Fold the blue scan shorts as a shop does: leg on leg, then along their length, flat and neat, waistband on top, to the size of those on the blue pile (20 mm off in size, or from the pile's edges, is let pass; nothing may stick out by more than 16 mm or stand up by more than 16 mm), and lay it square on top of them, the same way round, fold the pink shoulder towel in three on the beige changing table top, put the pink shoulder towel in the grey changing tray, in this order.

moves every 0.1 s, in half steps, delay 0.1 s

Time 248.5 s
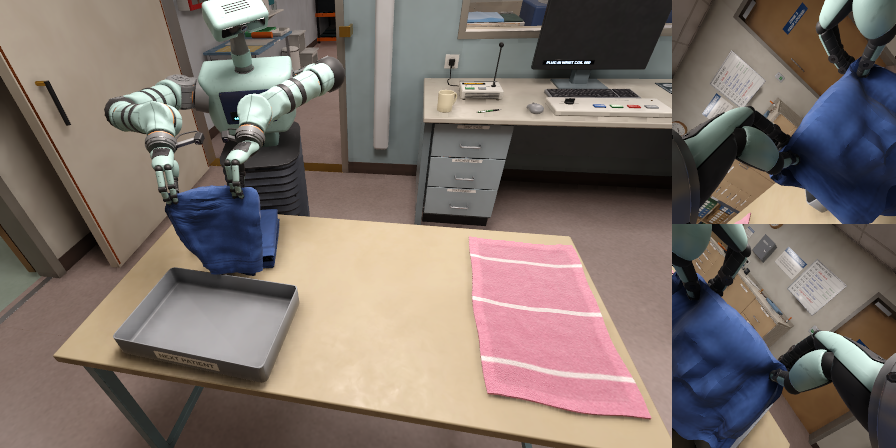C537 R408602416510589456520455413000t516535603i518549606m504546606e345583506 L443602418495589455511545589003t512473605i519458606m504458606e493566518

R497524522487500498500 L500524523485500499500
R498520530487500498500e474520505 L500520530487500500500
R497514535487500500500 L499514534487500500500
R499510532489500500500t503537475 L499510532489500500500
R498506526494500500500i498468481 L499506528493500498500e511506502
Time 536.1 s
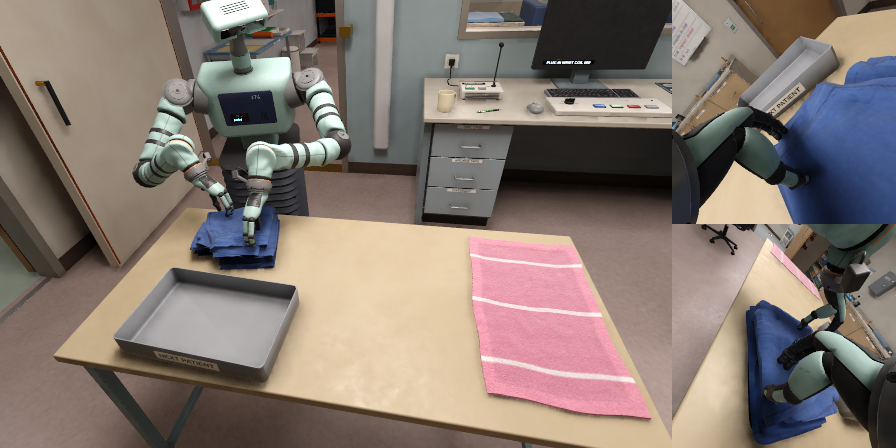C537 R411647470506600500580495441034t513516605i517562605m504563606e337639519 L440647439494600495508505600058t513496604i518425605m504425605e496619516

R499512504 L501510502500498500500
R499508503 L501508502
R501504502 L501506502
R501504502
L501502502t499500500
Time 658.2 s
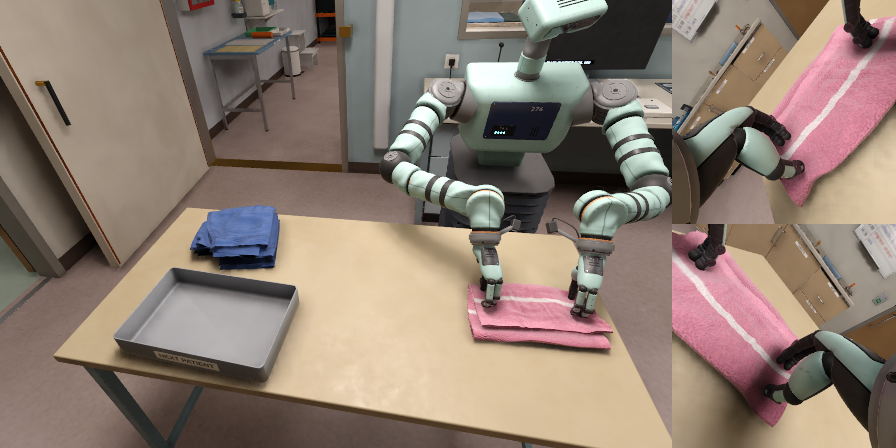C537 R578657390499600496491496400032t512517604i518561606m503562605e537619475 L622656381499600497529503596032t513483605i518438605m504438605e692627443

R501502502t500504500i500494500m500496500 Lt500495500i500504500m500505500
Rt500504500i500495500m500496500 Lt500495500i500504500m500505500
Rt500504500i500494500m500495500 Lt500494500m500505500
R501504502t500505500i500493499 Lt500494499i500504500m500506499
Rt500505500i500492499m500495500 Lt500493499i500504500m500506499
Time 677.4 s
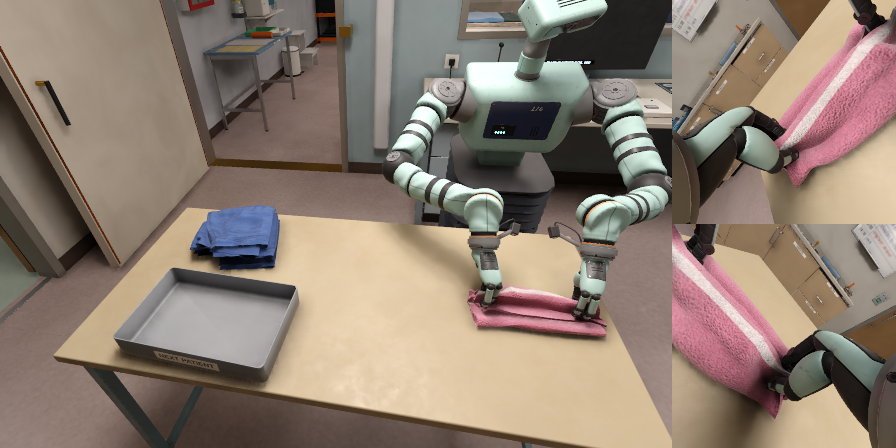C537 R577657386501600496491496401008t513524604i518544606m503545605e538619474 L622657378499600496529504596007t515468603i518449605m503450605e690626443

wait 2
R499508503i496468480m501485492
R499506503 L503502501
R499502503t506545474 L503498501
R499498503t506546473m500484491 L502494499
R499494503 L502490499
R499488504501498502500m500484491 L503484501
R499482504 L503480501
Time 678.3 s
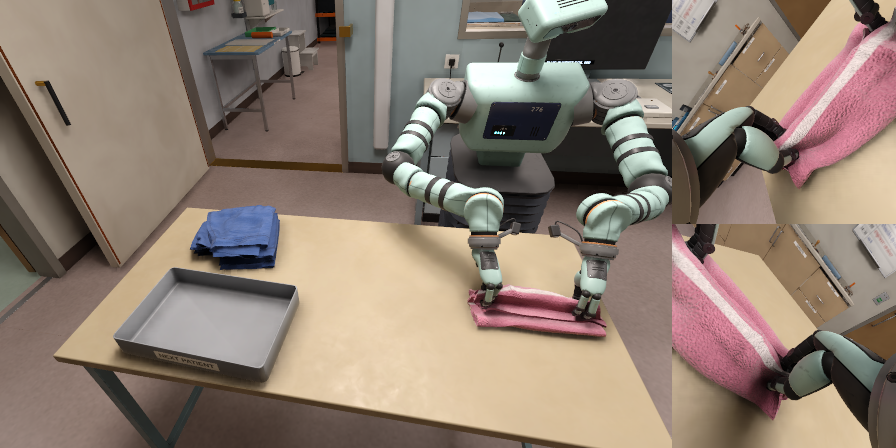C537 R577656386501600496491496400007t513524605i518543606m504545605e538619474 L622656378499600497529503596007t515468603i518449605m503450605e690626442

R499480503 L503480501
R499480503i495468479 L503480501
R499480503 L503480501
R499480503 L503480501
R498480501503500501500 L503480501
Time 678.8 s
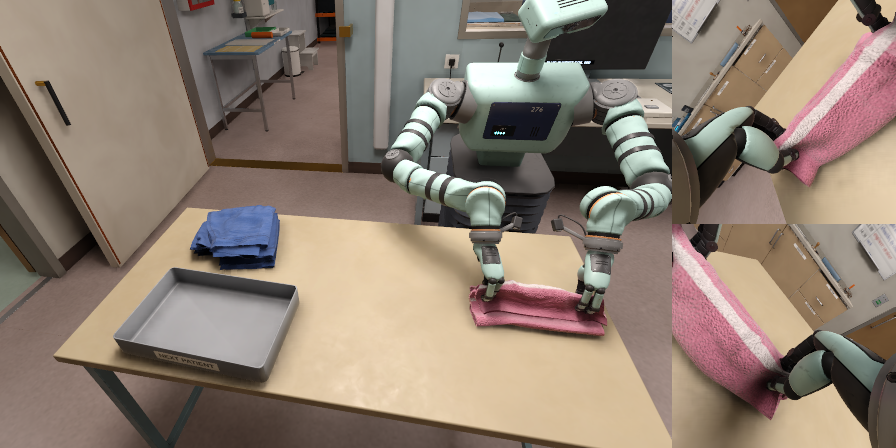C537 R577652386500600496492496400007t513524605i518543606m504545605e538617473 L622651377499600497529503596007t515468603i518449605m503450605e690624442

R498480501 L503482501
R499484503 L504484501
R499486503 L503486501
R499488503 L503490501
L503492501
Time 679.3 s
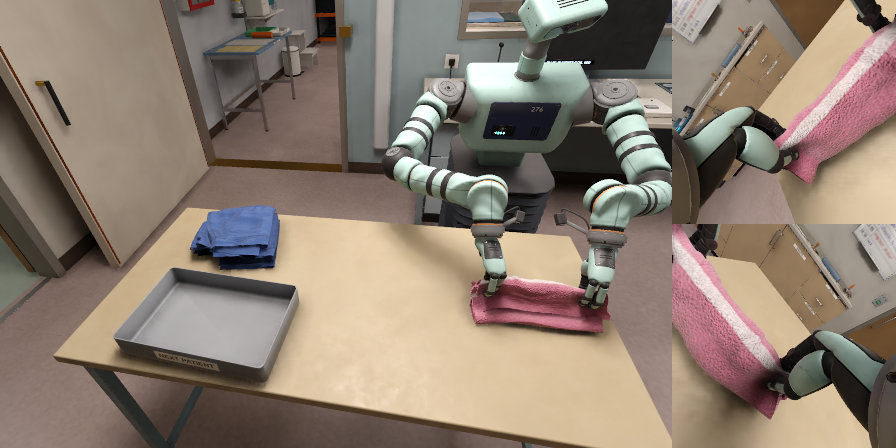C537 R577648386500600497492497400007t513524605i518543606m504545605e538615473 L622647377499600497529503596007t515468603i518449605m503450605e690622441

hold
R499496503
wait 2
R499496503 L503496501
R499494503 L503494501
R497490503 L503492501
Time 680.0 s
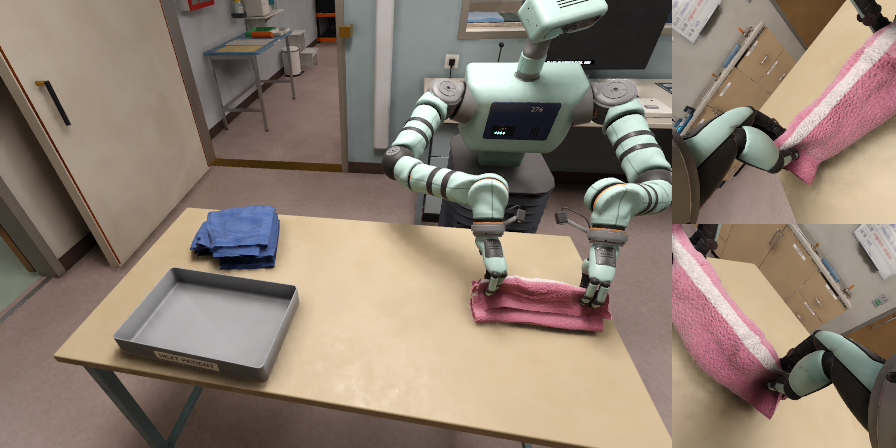C537 R577647386500600498492498400007t513524605i518543606m504545605e538615472 L622647377499600497529503596007t515468603i518449605m503450605e690622441

R497486503 L503490503
R499484503 L503486503
R499480504 L503482501501500502500
R499478504498500501500 L501480502
R499478503 L501480504
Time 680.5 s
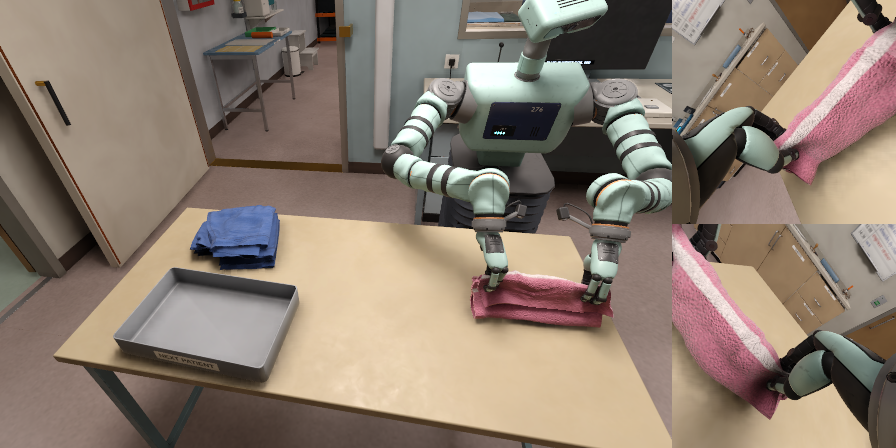C537 R576644386500600497492497400007t513524605i518543606m504545605e538613472 L622644377498600497529503596007t515468603i518449605m503450605e690621440

R499476503 L503478503
R499476503 L503478501m501516492
R499476503 L501478502
R499476503 L501478504
R499476503 L501480504
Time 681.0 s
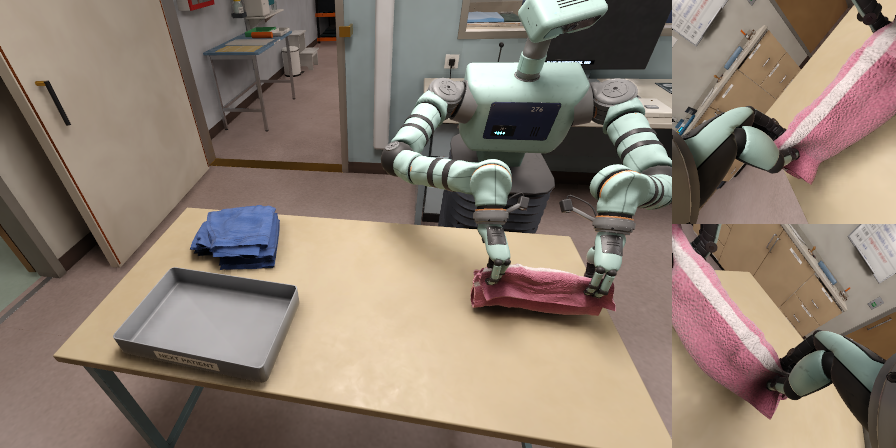C537 R576639386500600497492497400007t513524605i518543606m504545605e537611472 L622639377498600497529503596006t516468603i518449605m506450605e689619439

R499478503 L501482502
R499482503 L501484502498500501500
R499486503 L503486503
R499490504 L503488503
R499492504498502501500
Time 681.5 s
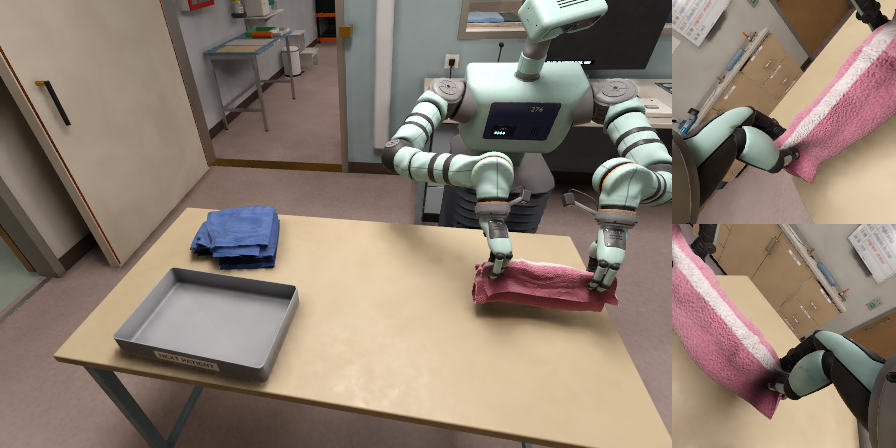C537 R576635386500600497492497400007t513524605i518543606m504545605e537609471 L622635377498600497529504596006t516468603i518449605m506450605e689617439

hold
hold
hold
hold
hold
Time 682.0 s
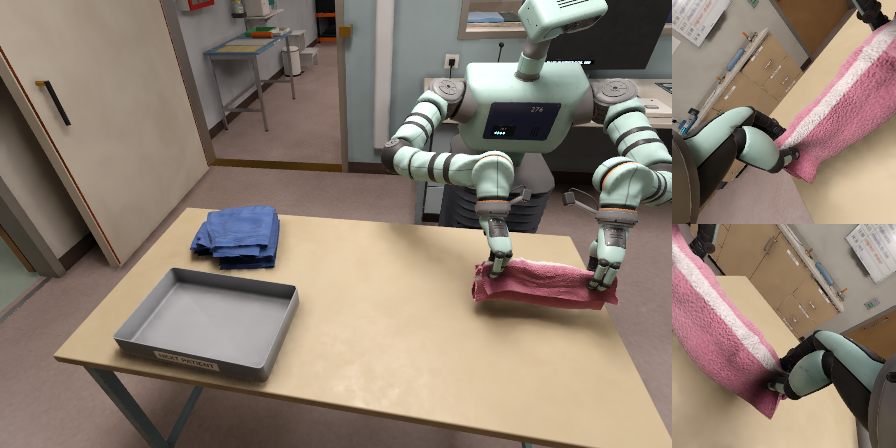C537 R576634386500600496491496401007t513524605i518543606m504545605e537609471 L622635377498600497529504596006t516468603i518449605m506450605e689617439

hold
hold
R499492503 L503492501
R499486503 L503488501
R499478503 L503480501
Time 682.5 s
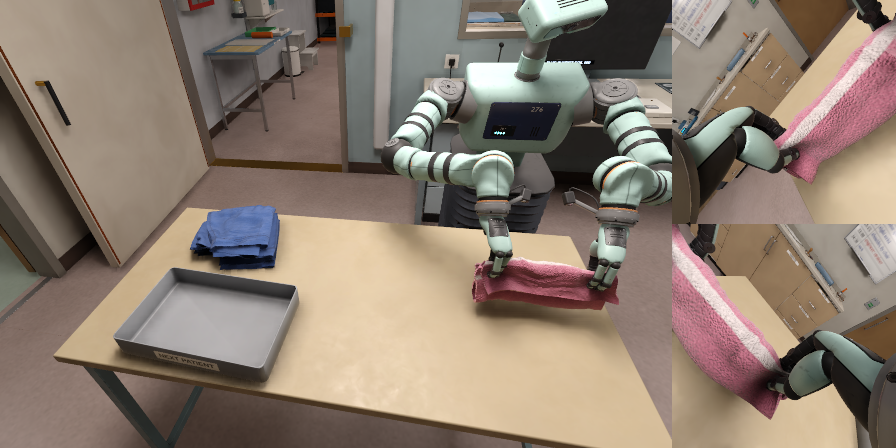C537 R576634386500600496491496401007t513524605i518543606m504545605e537608471 L622634377498600497529504596006t516468603i518449605m506450605e689617439

R501470502 L503472503
R501462502498498501500 L503462503497502499500
R499456504 L503454503
R499452504498500501500 L501452504498500501500
R501452502496500501500 L501454502498500501500
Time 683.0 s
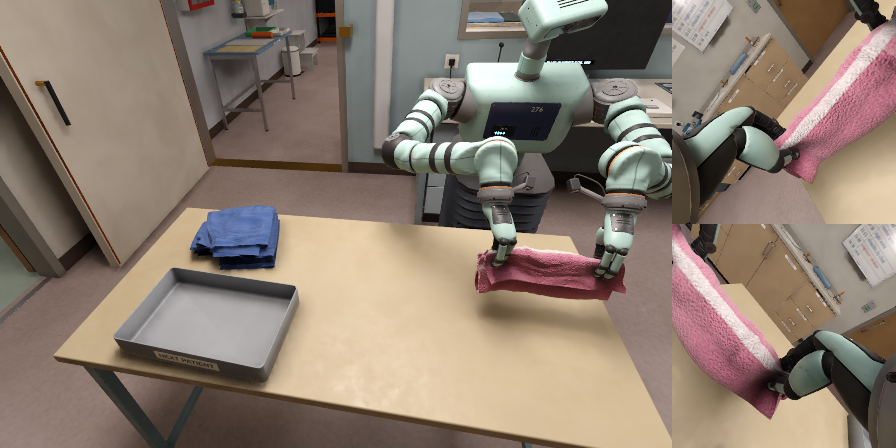C537 R576625386499600495491495400007t513524605i518543606m504545605e537605470 L622626377499600495530505595006t516468603i518449605m506450605e688613438

R501458502 L503458501
R501468502 L503468503498500501500
R501476502 L503476503
R501484502 L503484501
hold
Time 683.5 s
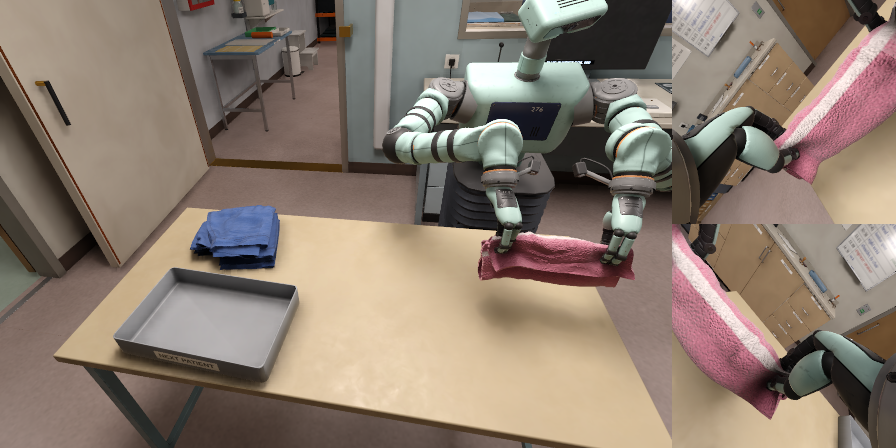C537 R576617386499600494491494401007t513524605i518543606m504545606e538600469 L622618377498600494530506595006t516468603i518449605m506450605e687608437

R499494504
Ri495468479
hold
hold
hold
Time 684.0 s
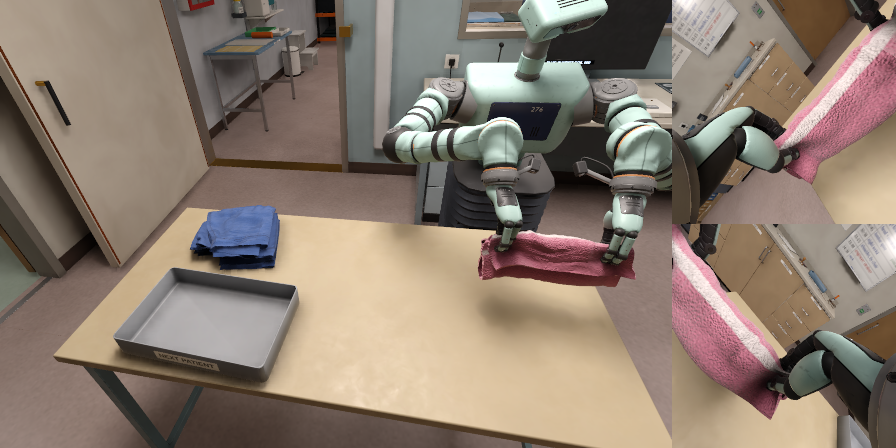C537 R576617386499600494491494401007t513524605i518543606m504545606e538599469 L622617377498600494530506595006t516468603i518449605m506450605e687608437

hold
B500497500
B501492500
R497498503 B503485499
B504478499
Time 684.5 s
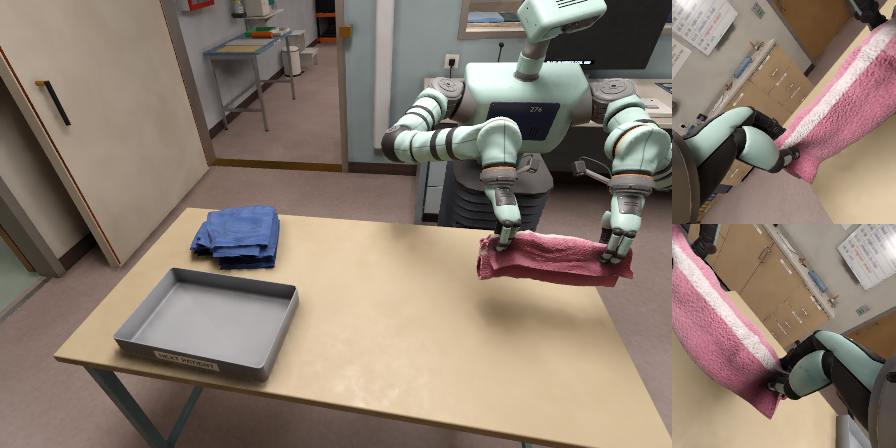C537 R575616386499600494491494401007t513524605i518543606m504545606e536599469 L620617377498600494530506595006t516468603i518449605m506450605e685608437

B504472499
B505466498
B507460498
B508454498
B508449498
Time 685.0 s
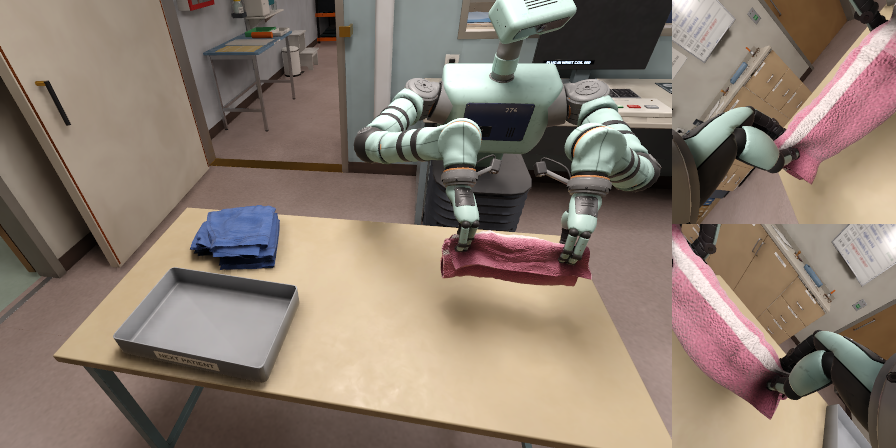C537 R555616387499600494491494401007t513524605i518543606m504545606e519599470 L600617378498600494531506595006t516468603i518449605m506450605e668608437

B508445498
B509441497
B510438497
B511435497
B511433497
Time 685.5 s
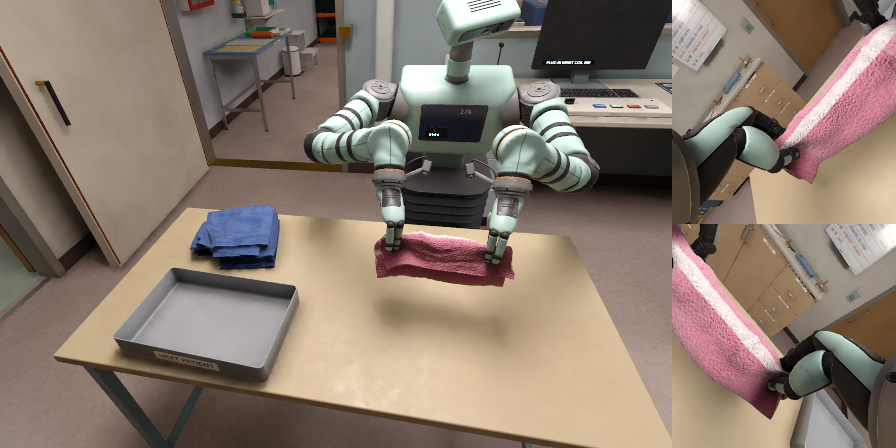C537 R520617389499600494490494401007t513524605i518543606m504545606e486599473 L565617380498600494532506595006t516468603i518449605m506450605e635608438

B511431497
B511430497
B511430497
B511430497
B510431497
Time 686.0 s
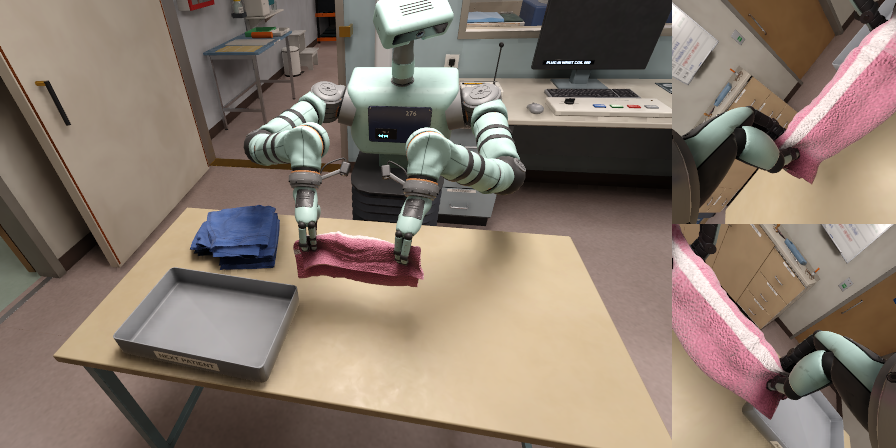C537 R479617392499600494489494401007t513524605i518543606m504545606e447599476 L524617382498600494533506594006t516468603i518449605m506450605e595608439

B510433497
B510436497
B510439497
B509443497
B508447497
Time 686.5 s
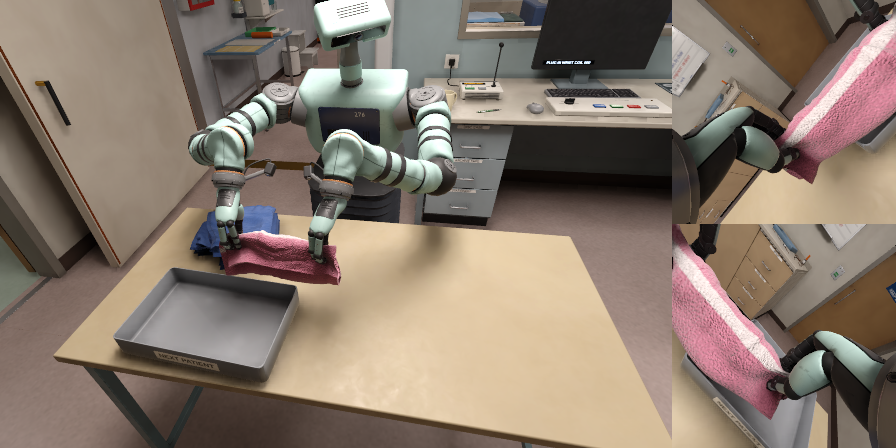C537 R440617395499600494488494401007t513524605i518543606m504545606e409599480 L485617385498600494534506594006t516468603i518449605m506450605e557608441

B508451498
B507456498
B506462498
B505468499
B504475499
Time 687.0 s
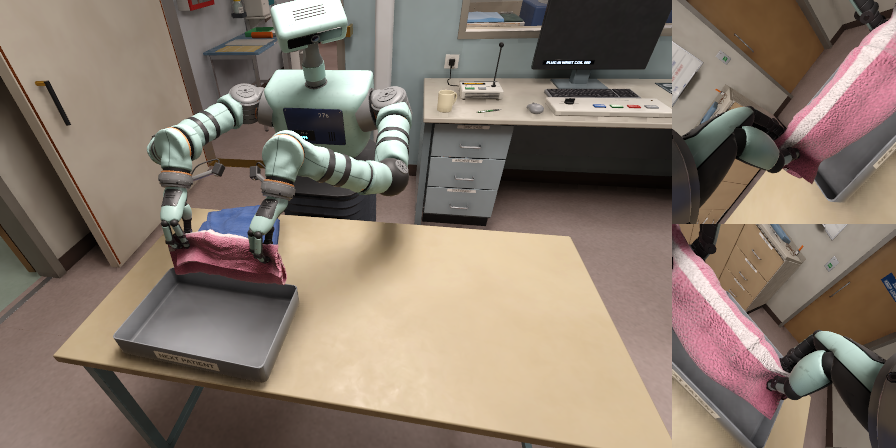C537 R414617398499600494487494401007t513524605i518543606m504545606e382599483 L459617387498600494535506594006t516468603i518449605m506450605e529608443

B503481499
B502487499
B501494500
hold
hold
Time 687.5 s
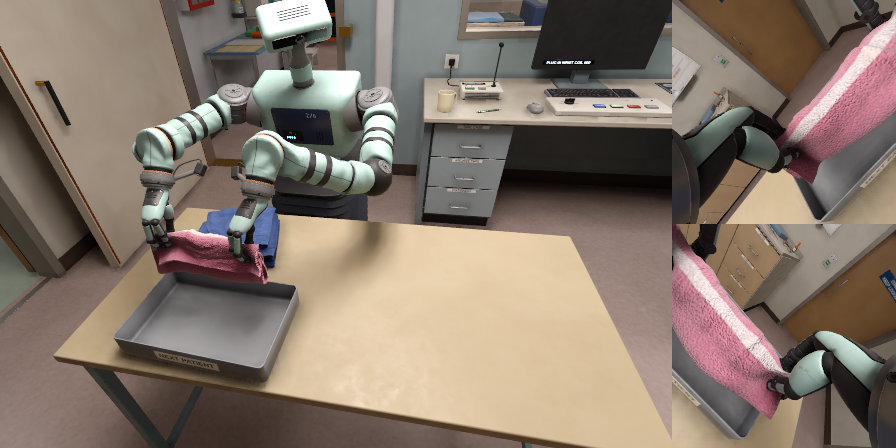C537 R406617399499600494487494401007t513524605i518543606m504545606e372599484 L451617388498600494535506594006t516468603i518449605m506450605e520608444

hold
hold
R497498499 L497496499
R497498492 L497496492
R499496484498500501500 L500498483498500501500
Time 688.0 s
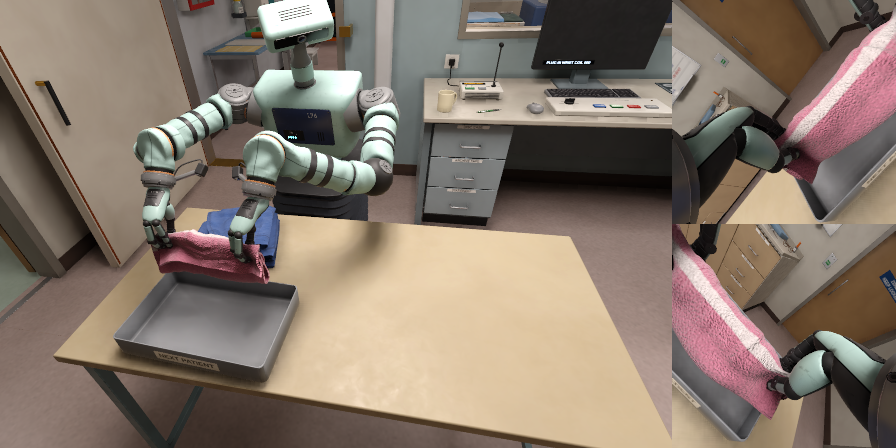C537 R406617398499600494487494401007t513524605i518543606m504545606e372599483 L451617387498600494535506594006t516468603i518449605m506450605e519608444

R498498475496500501500 L500498475496500501500
R497500467494500502500 L497500467494500502500
R495504461494500500500 L496504459494500502500i498528485
R494508458494500500500 L495508455494500502500
R493510456492500503500m501483490 L493510456492500503500
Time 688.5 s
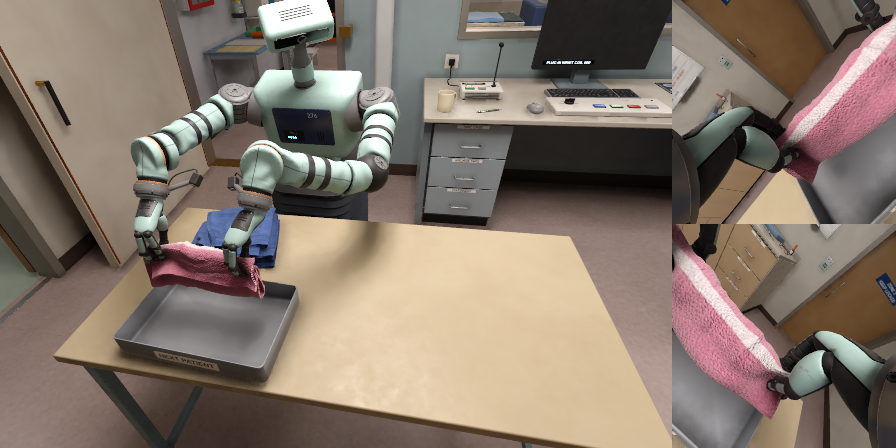C537 R405618388499600491486491401007t513524605i518543606m504545606e377599480 L450618377496600491535509593006t516468603i518449605m506450605e516605444

R493512460492500503500 L495512461492500503500
R495516466492500501500 L496514465492500503500
R496518472492500501500 L496518470492498503500
R494520477492500501500 L496518476492498503500
R496524482492500503500t507546473 L496522482492500503500t503463476m498517491
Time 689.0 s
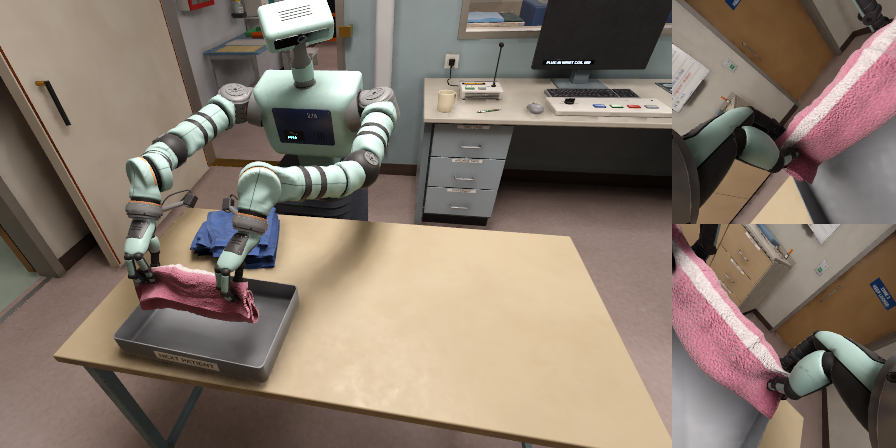C537 R403623378498599485487485402007t512525605i518543606m503545606e384600477 L448623366494599486534515593006t516468603i518448605m506450606e511602444

R497528486494500502500 L497526486
R499532490494500500500 L500532489496500501500
R497534492 L500534494494500502500
R499530496496500501500 L499530498
R500524500 L500524500
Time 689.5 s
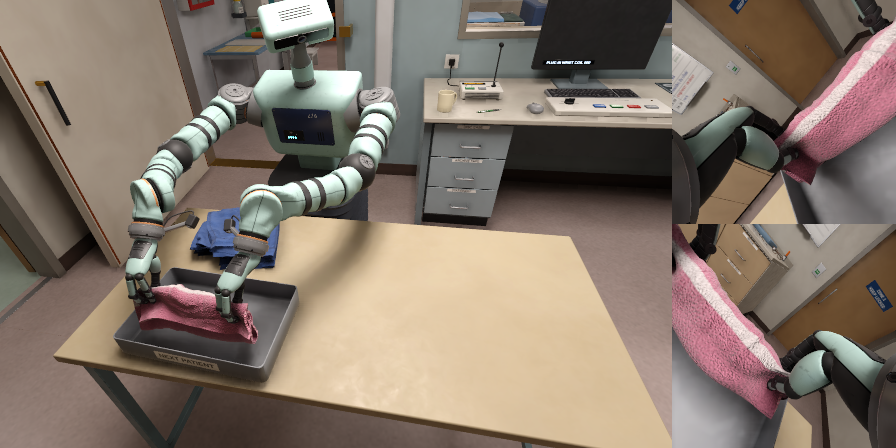C537 R402632373497598481486481403007t513525605i518544606m503545606e387604476 L447632362493598482534520592006t515468603i518448605m503450606e509605445

R501514502 L503516501498500501500
R501506504 L503506503
R501500504 L504500505
hold
hold
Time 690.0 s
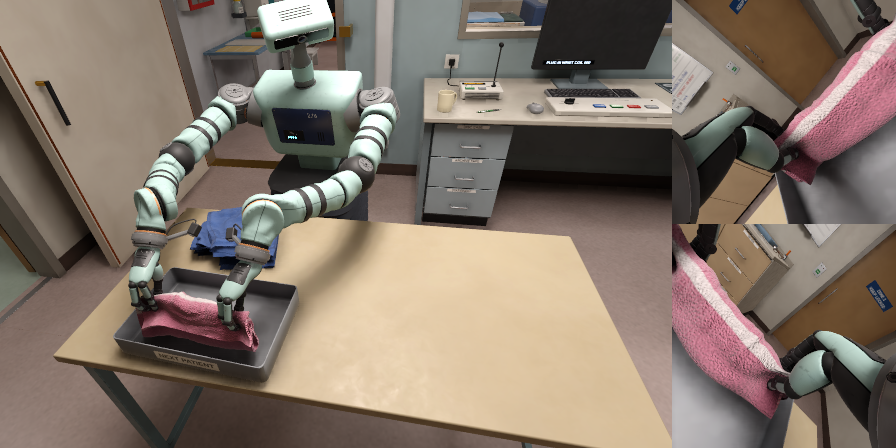C537 R402636373497598480487480403007t513525605i518544606m503545606e388606476 L447636361493598481534521592006t515468603i518448605m503450606e508607446

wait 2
R500496506
R498496507 L502494506
hold
R501496504498500501500
R501496504
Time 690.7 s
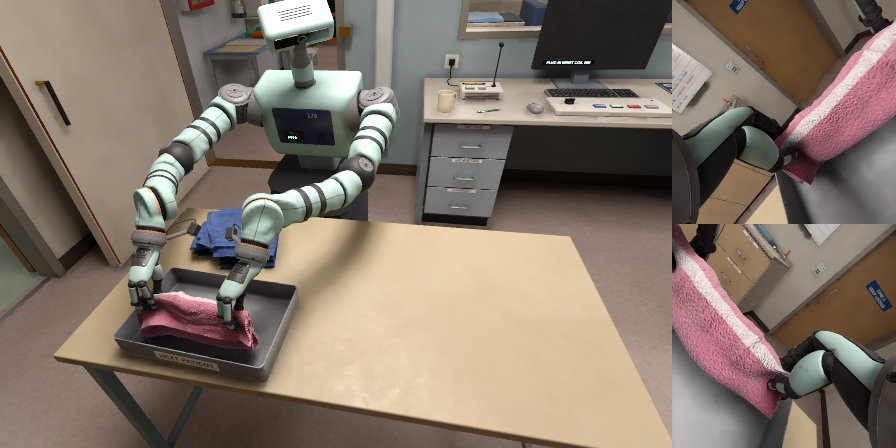C537 R402636373497598480487480403007t513525605i518544606m503545606e387606476 L447636362493598481534521592006t515468603i518448605m503450606e508607446

hold
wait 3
L504498505
R501498504 L504500505
R499502504 L503502503
R499506504 L501506504
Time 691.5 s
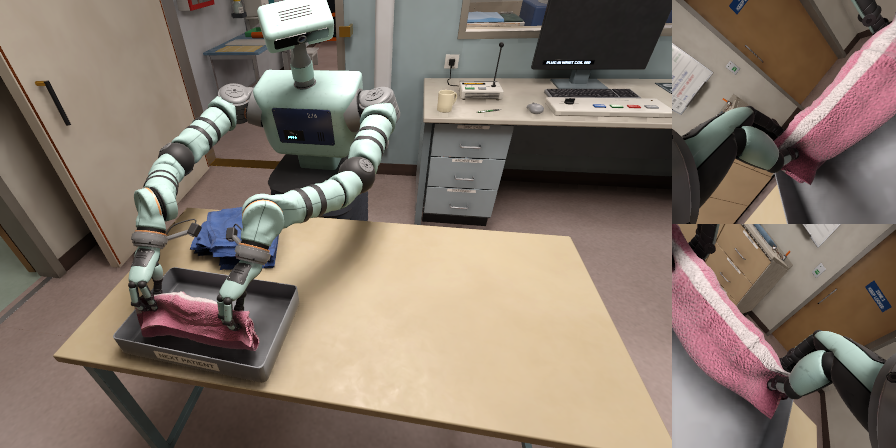C537 R402636373497598480487479403007t513525605i518544606m503545606e387606476 L447636362493598481534521592006t515468603i518448605m503450606e509607446

R499508504 L502508506
R499512504499500498500 L502510506
R499512504 L500512506
R498510507 L500512506
R499510509502500499500 L501510508502500499500
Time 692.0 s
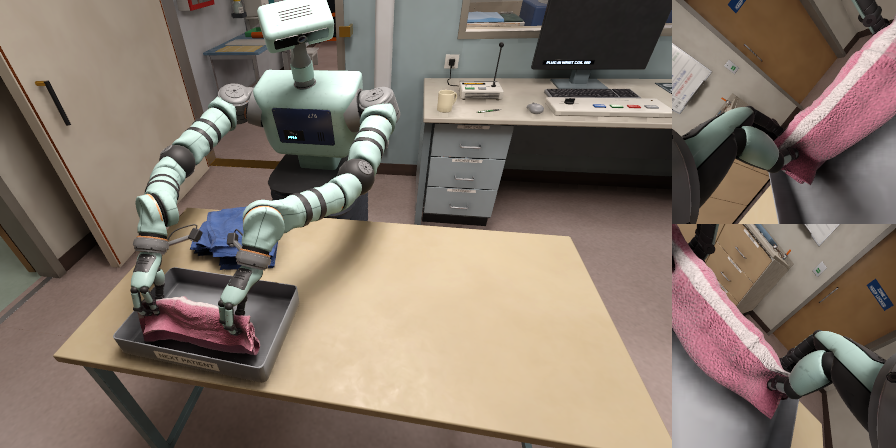C537 R402640373497598480486479403007t513525605i518544606m503545606e387608477 L446640362493598481534520592006t515468603i518448605m503450606e508609446

R501510510 L502510512
R503508516504500501500 L505508515504500499500
R504508518504500501500 L508508516
R505506520504500499500 L507508519504500499500
R505506521504500499500 L507506521506498498500
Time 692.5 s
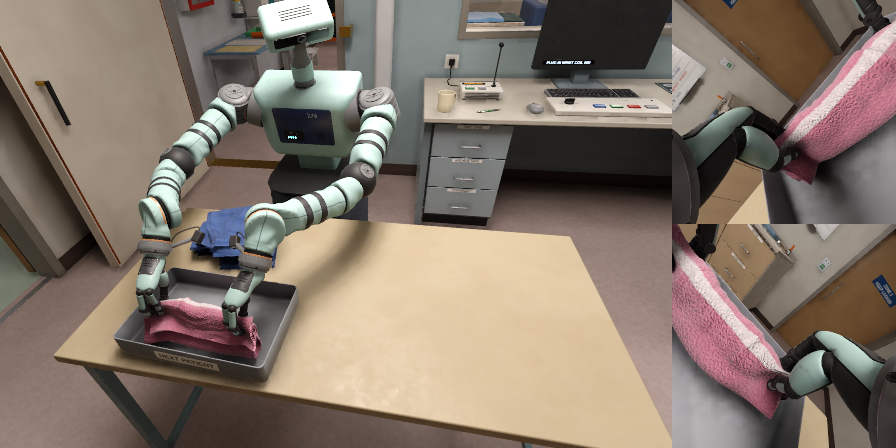C537 R402644376498599483486483402007t513525605i518544606m503545606e386610478 L447644364494598484534518592006t515468603i518448605m503450606e509611447

R507506519504500501500 L507506521506498498500
R504506518506500500500t507546472 L507506519504500499500
R504504518506500498500 L508504516504500499500
R504504518506500498500 L506504517506500498500
R504506518506500500500 L507506519506500498500
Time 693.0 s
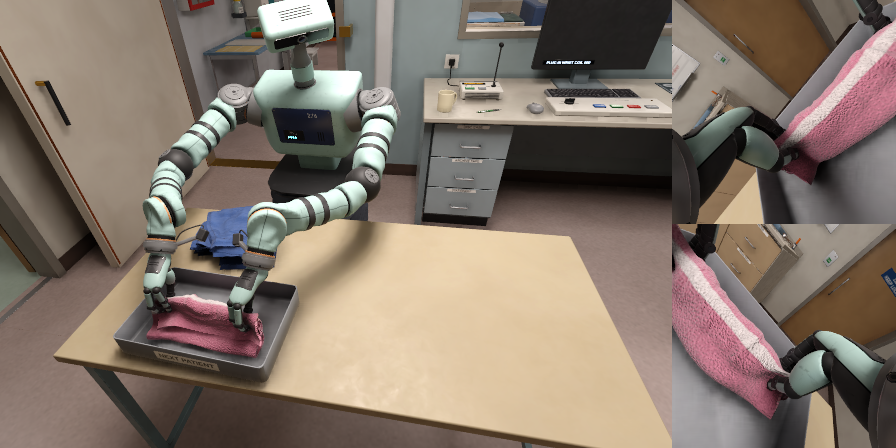C537 R403646380499599488486488402007t513525605i518544606m503545606e384612479 L448647369496599488534513593006t515468603i518448605m503450606e512615447

R504506518506500500500 L507504519506500498500
R504504518 L506504517506500498500
R504502518504500501500 L505504515506500498500
R503500514506500500500 L505502513t504462475
R504500511e501494497 L504500511504500499500
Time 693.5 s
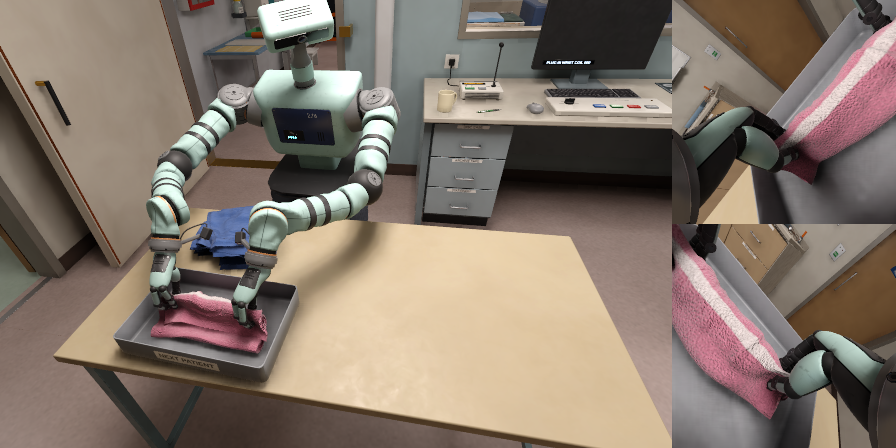C537 R404649384499600493486493401007t513525605i518543606m503545606e382614481 L449649373497600493534507594006t515468603i518449605m503450606e514617447

R503498508502500499500 L503498509
R500496506i495468479 L503496508
hold
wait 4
L503498503
R501498502 L503500501
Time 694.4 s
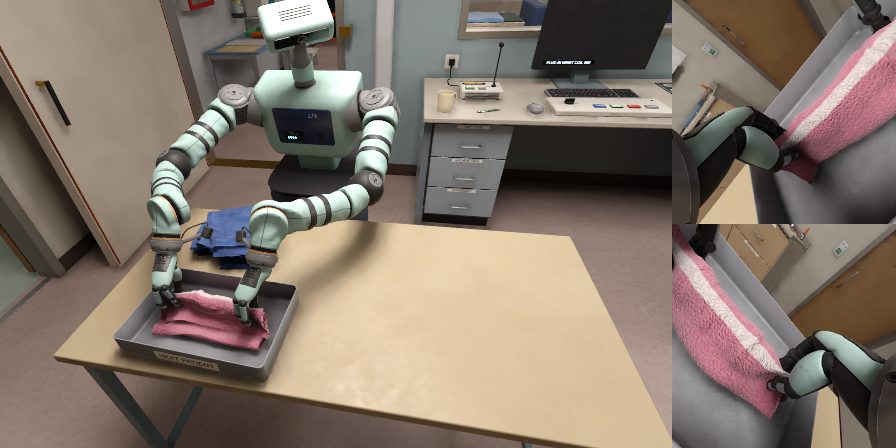C537 R405649385499600494486494401007t513525605i518543606m503544606e381613481 L449649374498600495534506594006t515468603i518449605m503450606e514618447

R501502502 L503502501502500499500
R500504500 L501502502
R499506498502500499500 L500506500
R499508498 L501508497499500498500
R500510500503500501500 L501510497501500497500
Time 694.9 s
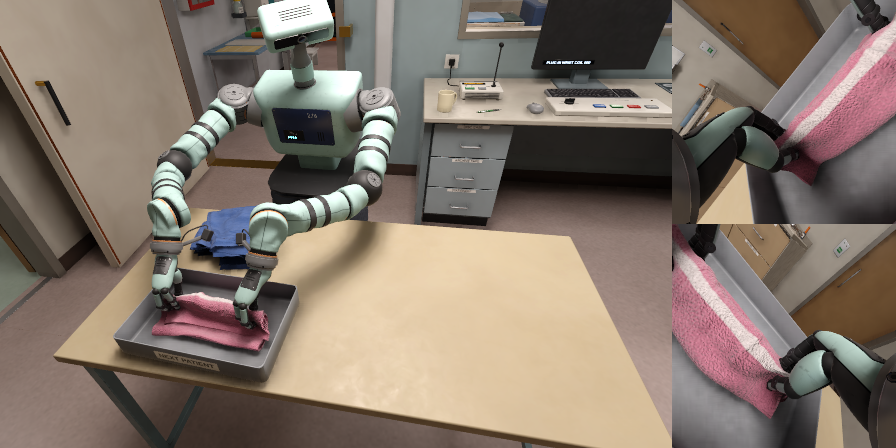C537 R404651385500600495486495401007t513525605i518543606m503544606e382613480 L449651374498600496534505594006t515468603i517449605m503450606e513618448

R500510500 L502508499
R500506500 L503508501
R498504501 L503506501502500499500
R499502503502500499500 L503504501
R501502502 L501500502
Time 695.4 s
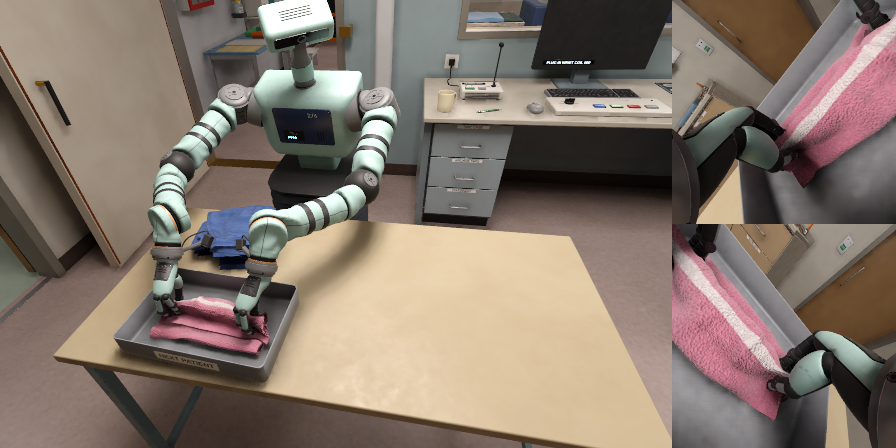C537 R404654384499600496486496401007t513524605i518543606m503544606e384614480 L449654373499600497535503594006t515468603i518449605m503450606e511617448

hold
hold
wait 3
Rt506542477i496473484m501488493 Lt503466480i499524488m501513493
Rt502519494i499494497m500506500 Lt500489496i500505498m501497499
Rt500487501i500523502m500525501 Lt498520502i500481501m501482501
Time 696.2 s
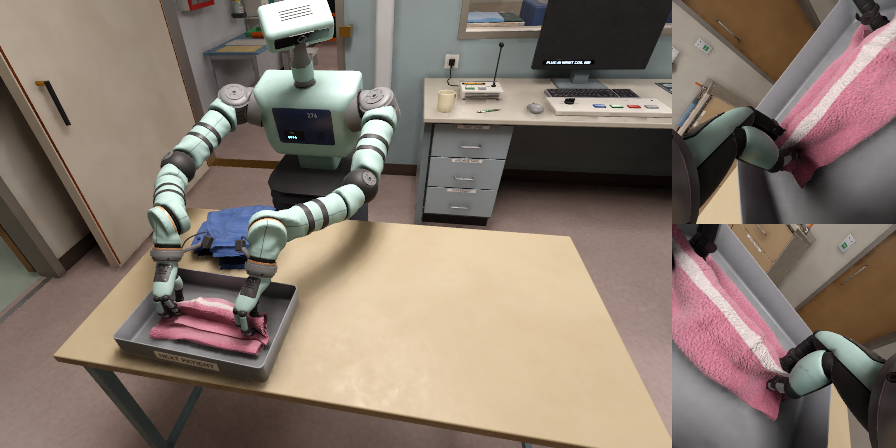C537 R404654384500600497486497401007t513524605i518543606m505545606e385614479 L449654373499600497535503594007t515469603i517449605m503450606e511617448

Rt499475500i500532500m498529500 L503498503t498532501i500473500m501472500
Rt500471498i498531497m499527498 Lt497535499i500472498m500473498
Rt500480498i498527494m499523496 Lt499522499i500485499m500479497
R501496504t500493498m499517496 Lt499507499i500496500
Ri500503500 Li500501500m500499500
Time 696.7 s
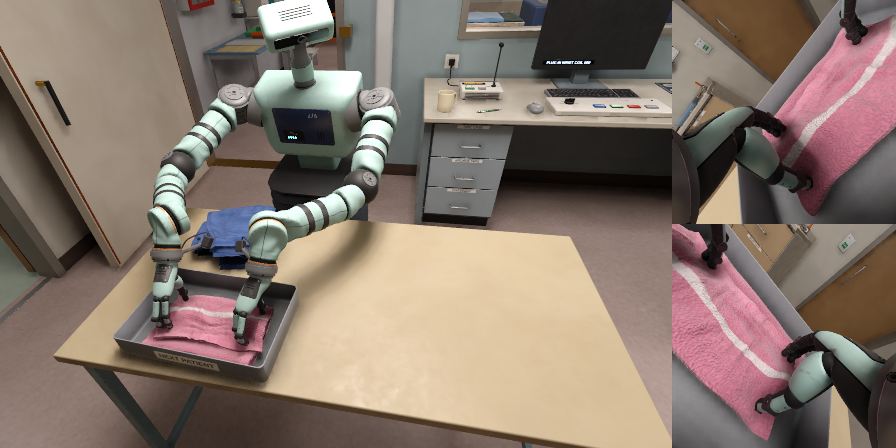C537 R404655384500600497486497401071t513498604i517582604m503581604e385614479 L449655372499600497535503594072t513502604i518419605m504417604e511617448

Rt500501500i501495502m500498501 Lt500497500i500502500m500503501
Rm501493502 Lt501487501i500509501m500508502
Rm501492502 L501498504t501476500i500515501m500510501
Rt500501500 Lt501480499i500513500m500509500
Ri500499500m500498501 Lt500491499i500507499
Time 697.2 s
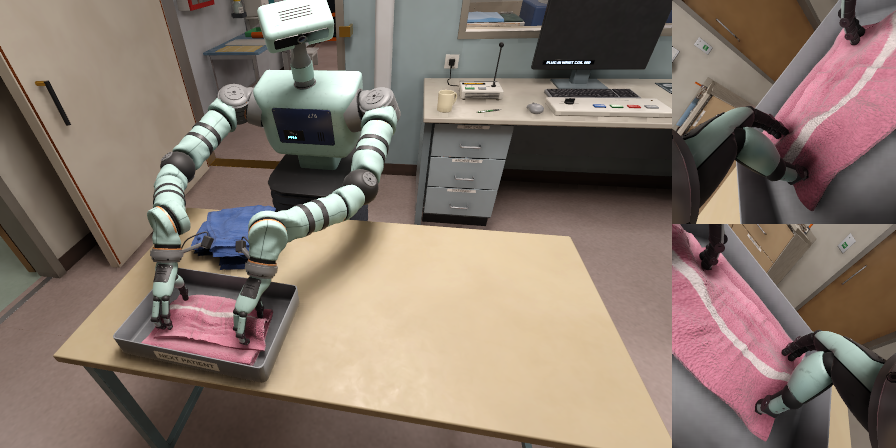C537 R404654384500600497486497401069t513499604i518580605m504580604e385614480 L449655372499600497535503594047t513486605i518431606m504424605e511617448

R501498504 Lt500494498i500508498m500510499
Lt500498499i500506499m500509500
Lt500500499i500504500
L502498506t500502500m500504500
Li500501500m500503500
